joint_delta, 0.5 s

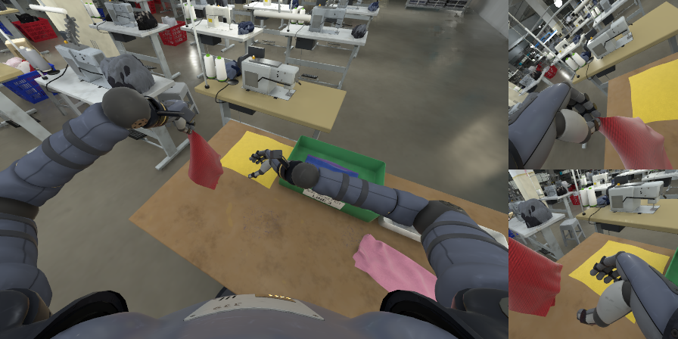R joints 48 40 -72 115 18 -43 107, 519 6 177, 9 75 -66, 100 -9 3, 62, tips 15 9 125, 21 85 126, 4 85 126, -12 86 122, -27 88 109. L joints 60 53 -49 123 44 -81 50, 554 204 320, 22 -2 -97, -97 12 -23, 0, tips 15 -45 122, 21 -58 125, 4 -57 124, -12 -55 122, -28 -57 109. Torso joints 762. Base. Head 0 52. Camera 126 0 666, 61 0 -79, 0 -100 0

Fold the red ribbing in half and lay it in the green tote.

R379482565436414670564519t500491499i500509499m500509499r500509499l500508498 L510500509524495477522500t502489495i500509497m500502499r500499500l500499500 B500500500
